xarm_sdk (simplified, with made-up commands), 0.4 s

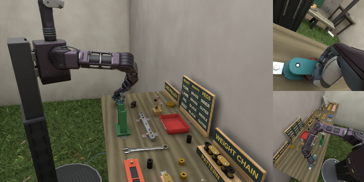R 412 -75 30, 0 0 -100, -64 77 0, 12, tips 14 22 90, 15 57 90, 5 37 63, -8 34 56, -18 33 50. Base. Camera -120 -1154 593, 49 79 -37, 85 -53 0
arm.set_servo_cartesian([412.2, -75.4, 30.2, 179.9, 0.2, -140.0])
arm.set_gripper_position(130)
arm.move_thumb(14.0, 21.7, 89.6)
arm.move_index(14.5, 56.7, 90.3)
arm.move_middle(5.2, 36.6, 62.8)
arm.move_ring(-8.2, 33.7, 55.9)
arm.move_little(-17.6, 33.2, 49.7)
base.move(0.0, 0.0, 0.0)

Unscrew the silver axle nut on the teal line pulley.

arm.set_servo_cartesian([413.3, -75.3, 33.1, 179.8, 0.2, -140.5])
arm.set_gripper_position(78)
arm.move_thumb(14.0, 23.8, 90.9)
arm.move_index(14.6, 52.7, 91.3)
arm.move_middle(5.2, 36.6, 62.9)
arm.move_ring(-8.3, 33.8, 56.1)
arm.move_little(-17.3, 33.2, 49.6)
base.move(-0.1, -0.1, 0.0)
